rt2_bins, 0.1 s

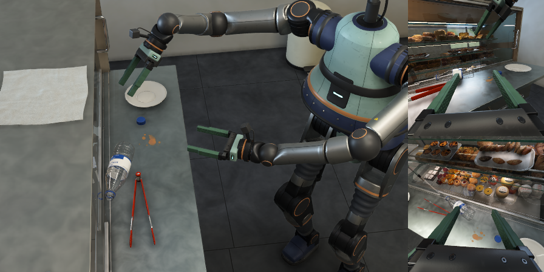R 619 -446 228, 71 -8 -70, -31 -93 -21, 77. L 549 -216 117, 46 -89 0, -89 -46 1, 80. Camera 1425 743 1352, -50 -53 -69, -72 70 -1

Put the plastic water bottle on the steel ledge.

0 132 131 118 157 131 107 0 128 128 128 128 128 128 0
